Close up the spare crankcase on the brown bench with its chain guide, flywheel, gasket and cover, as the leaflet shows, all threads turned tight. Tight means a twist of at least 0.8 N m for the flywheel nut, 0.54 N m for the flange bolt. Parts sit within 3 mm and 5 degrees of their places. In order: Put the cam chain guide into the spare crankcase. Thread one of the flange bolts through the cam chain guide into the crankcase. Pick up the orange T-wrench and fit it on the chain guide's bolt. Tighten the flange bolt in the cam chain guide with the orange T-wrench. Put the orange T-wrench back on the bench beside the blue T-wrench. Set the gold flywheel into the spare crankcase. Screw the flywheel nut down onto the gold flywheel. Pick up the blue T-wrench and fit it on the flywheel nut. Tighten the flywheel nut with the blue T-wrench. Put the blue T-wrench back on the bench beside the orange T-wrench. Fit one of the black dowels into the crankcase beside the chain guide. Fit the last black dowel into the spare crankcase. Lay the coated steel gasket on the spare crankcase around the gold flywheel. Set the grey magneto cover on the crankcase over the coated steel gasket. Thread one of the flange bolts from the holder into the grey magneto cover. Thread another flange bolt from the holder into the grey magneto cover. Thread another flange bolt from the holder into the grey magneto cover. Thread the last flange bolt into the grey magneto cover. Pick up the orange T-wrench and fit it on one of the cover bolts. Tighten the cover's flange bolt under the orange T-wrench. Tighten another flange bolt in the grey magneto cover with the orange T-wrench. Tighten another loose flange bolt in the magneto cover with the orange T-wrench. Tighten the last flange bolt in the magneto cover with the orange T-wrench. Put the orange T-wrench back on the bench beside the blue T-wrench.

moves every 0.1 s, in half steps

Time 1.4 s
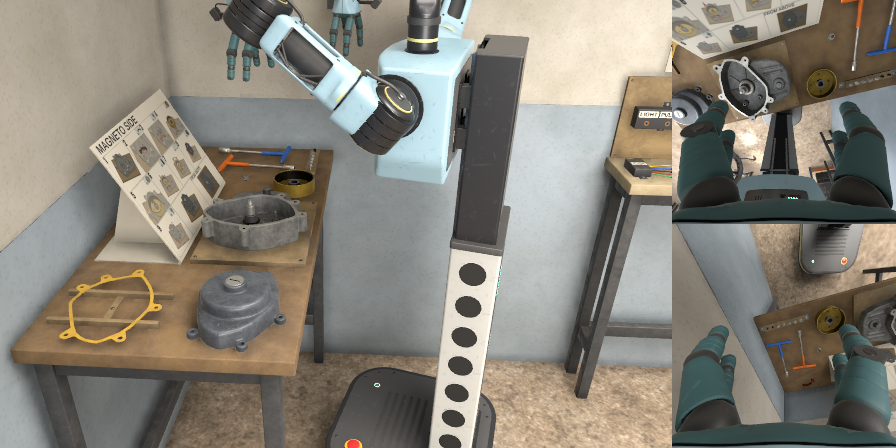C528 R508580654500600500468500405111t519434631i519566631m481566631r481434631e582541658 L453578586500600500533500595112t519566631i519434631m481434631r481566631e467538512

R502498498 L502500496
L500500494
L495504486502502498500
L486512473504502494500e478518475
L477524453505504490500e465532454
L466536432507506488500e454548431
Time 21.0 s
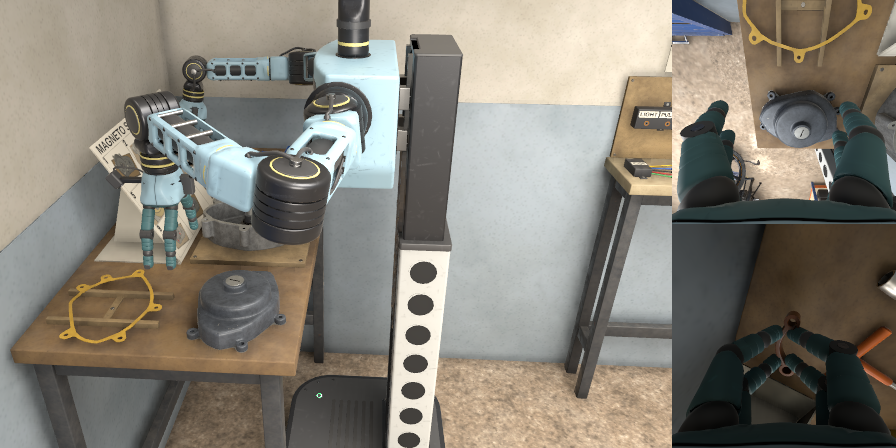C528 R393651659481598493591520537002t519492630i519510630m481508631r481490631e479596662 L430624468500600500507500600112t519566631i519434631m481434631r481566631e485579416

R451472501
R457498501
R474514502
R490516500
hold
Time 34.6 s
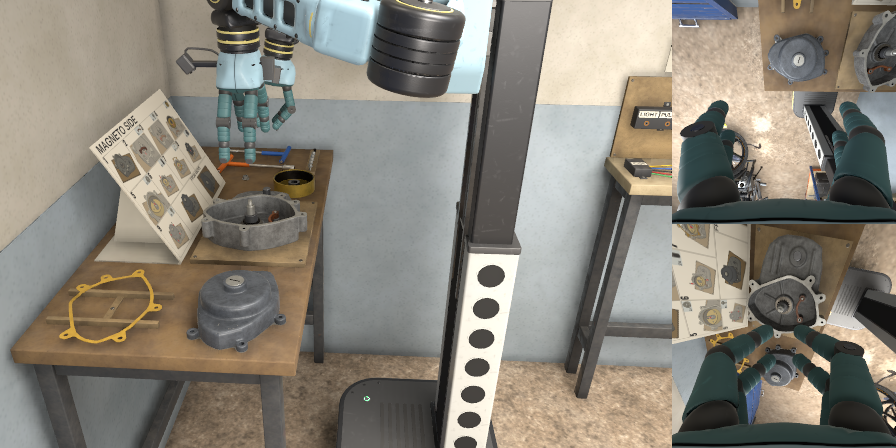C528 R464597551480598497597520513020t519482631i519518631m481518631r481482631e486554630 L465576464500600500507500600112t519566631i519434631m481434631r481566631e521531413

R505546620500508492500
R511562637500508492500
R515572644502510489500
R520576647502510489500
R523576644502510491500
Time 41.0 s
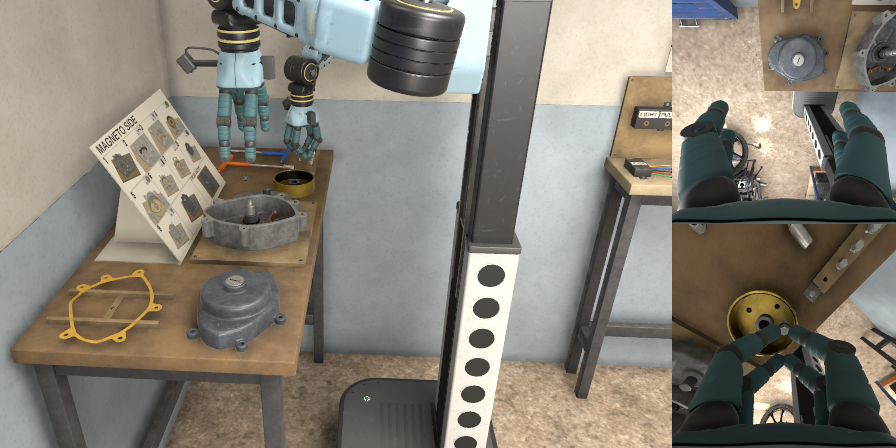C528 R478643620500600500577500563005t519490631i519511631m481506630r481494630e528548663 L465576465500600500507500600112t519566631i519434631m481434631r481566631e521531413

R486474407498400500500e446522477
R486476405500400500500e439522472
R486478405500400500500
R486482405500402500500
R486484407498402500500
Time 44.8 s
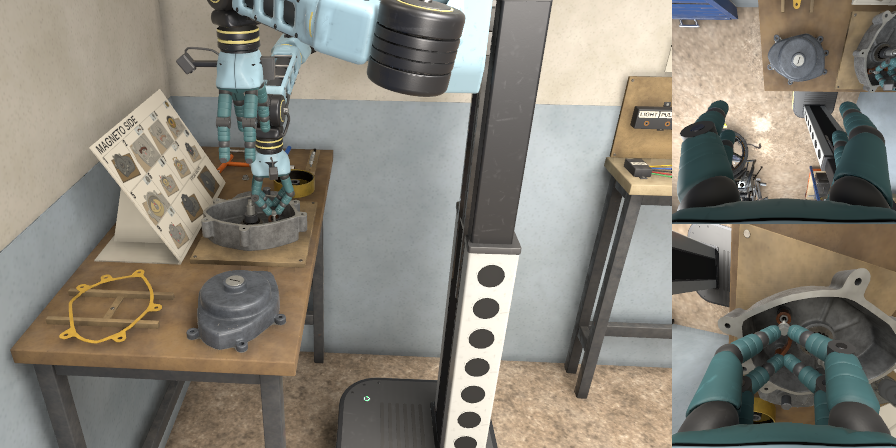C528 R465646546500600501402501481005t518489631i519511631m481506630r481494630e483563614 L465576464500600500507500600112t519566631i519434631m481434631r481566631e521531413

R502510502
R502508502t501505498i499490495
R502506502i499490496
R502508502i499490496
Ri499491496
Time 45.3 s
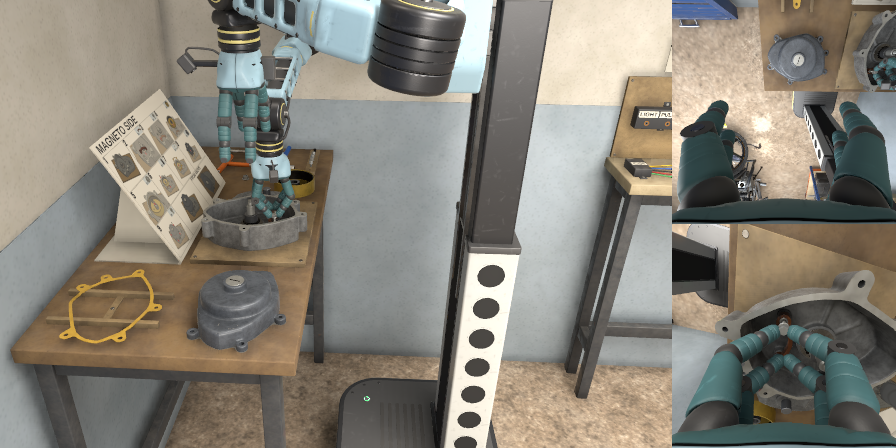C528 R465647545500600500402500481005t519489631i519511631m481506630r481494630e484563614 L465576464500600500507500600112t519566631i519434631m481434631r481566631e521531413

Ri499491496
Ri499491496
Ri499491497
Ri498491497
Ri498491497
R501504506i498491497
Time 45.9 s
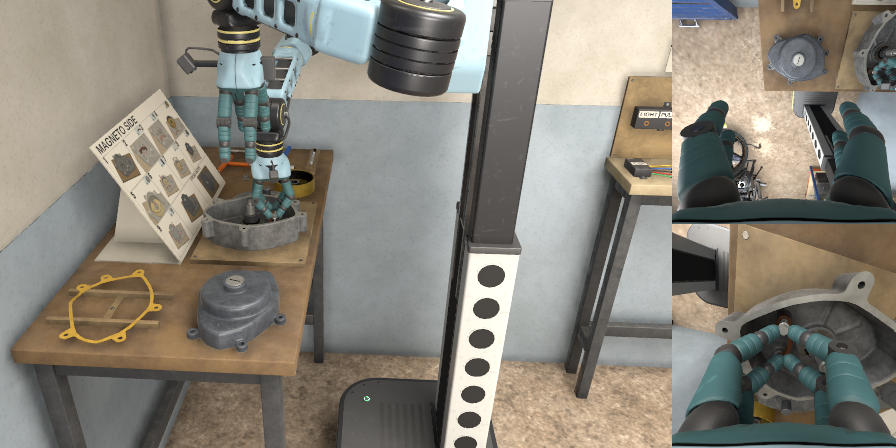C528 R465647545500600500402500481005t519489631i519511630m481506630r481494630e484563614 L465576464500600500507500600112t519566631i519434631m481434631r481566631e521531413

R501500506i498491497
R501496504i498491497
R503492503i498491497
R503488503i498490496
R503484505i498490496
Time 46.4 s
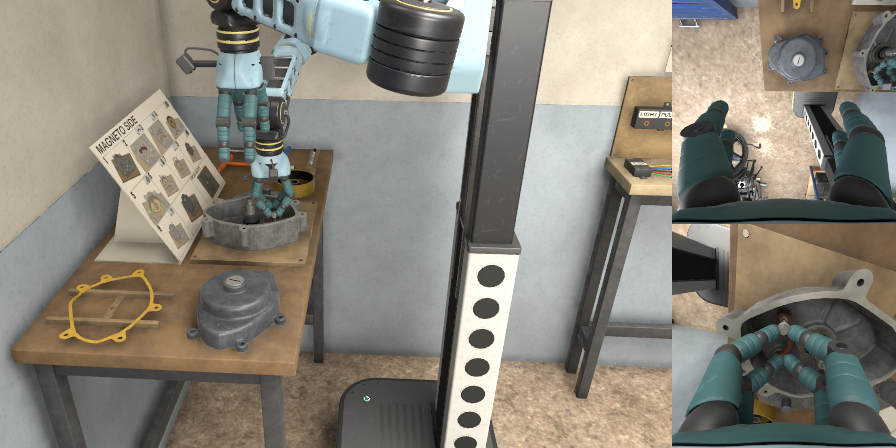C528 R465646546500600500402500481005t519489631i519511631m481506630r481494630e483563614 L465576464500600500507500600112t519566631i519434631m481434631r481566631e521531413

R504480507i498490496
R504480509i498491496
R502482508i498491496
Ri499491496
Ri499491496
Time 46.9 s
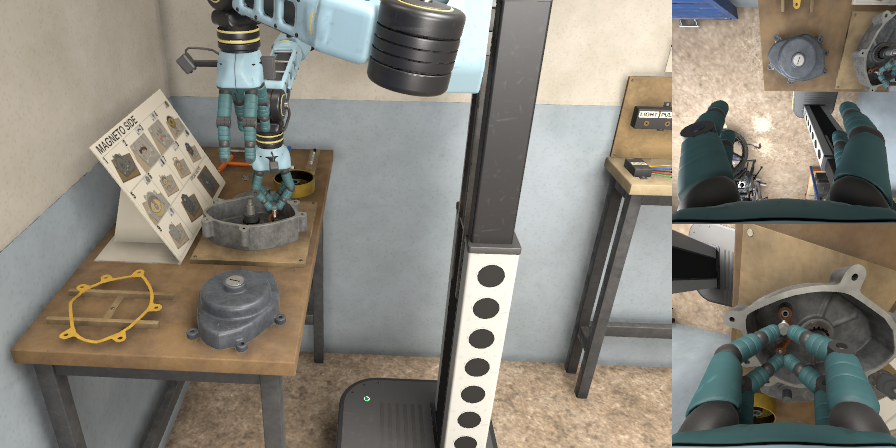C528 R465642547500600501402500481005t519489631i519511631m481506630r481494630e483561616 L465576465500600500507500600112t519566631i519434631m481434631r481566631e521531413

Ri499491496
Ri499491496
Ri499491496
Ri499491496
Ri499491496
R502500502i499491496
R502506500i499491496
R503512495i499491496
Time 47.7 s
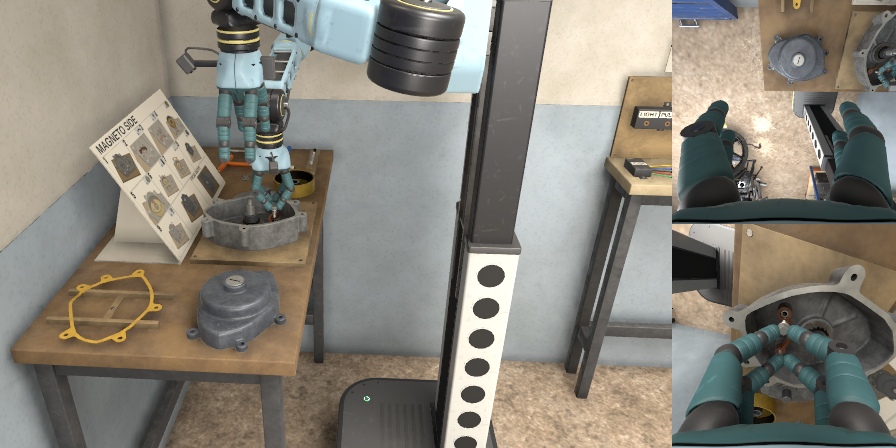C528 R465643547500600501402500481005t519489631i519511631m481506630r481494630e483561616 L465576464500600500507500600112t519566631i519434631m481434631r481566631e521531413

R503516493i499491496
R505516493i499491496
R503516495i499491496
R504514499i499491496
R502510502i499491496
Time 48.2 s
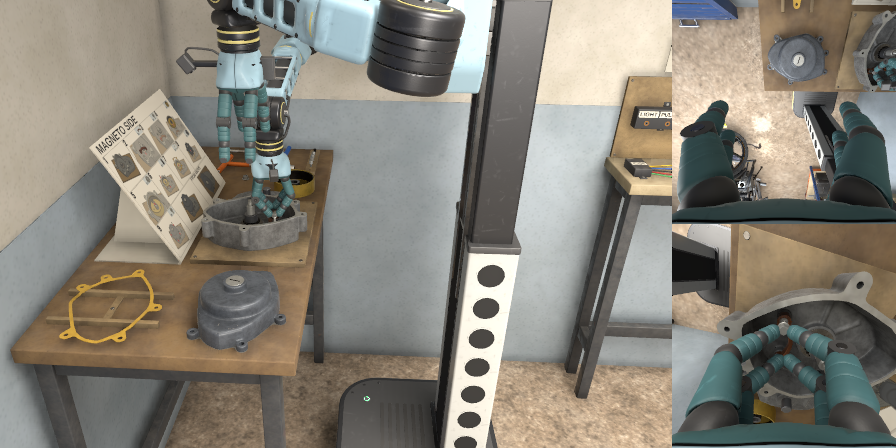C528 R465646545500600501402501481005t519489631i519511631m481506630r481494630e483563614 L465576464500600500507500600112t519566631i519434631m481434631r481566631e521531413

R502508502i499491496
R502506502i499491496
R502506502i499491496
Ri499491496
Ri499491496
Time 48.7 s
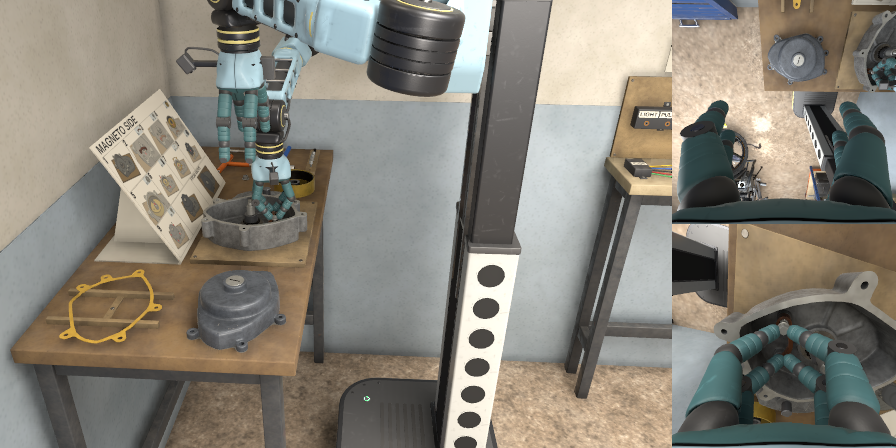C528 R465648545500600501402500481005t519489631i519511631m481506630r481494630e484564613 L465576464500600500507500600112t519566631i519434631m481434631r481566631e521531413

Ri499491496
Ri499491496
Ri499491496
Ri499491496
R502500502i499491496
R503506503i499491496
R501510504i499491496
R501512504i499491496
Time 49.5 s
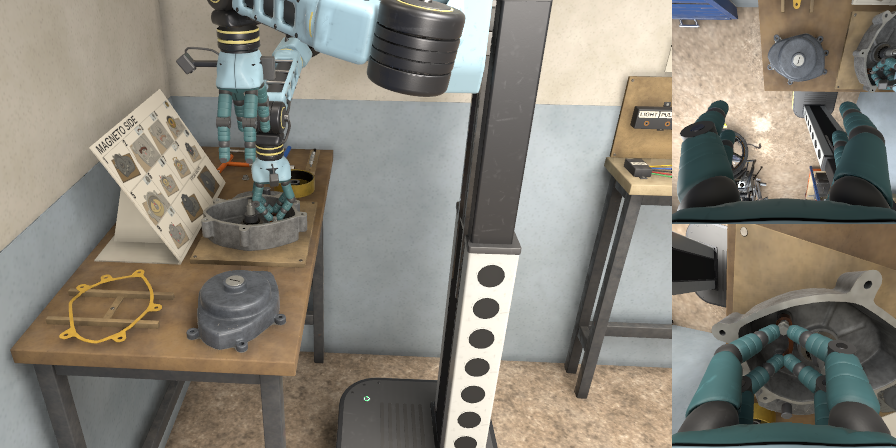C528 R465649545500600501402501481005t519489631i519511631m481506630r481494630e484564613 L465576464500600500507500600112t519566631i519434631m481434631r481566631e521531413

R502512502i499491496
R502512502i499491496
R502510502i499491496
Ri499491496
Ri499491496
Ri499491497
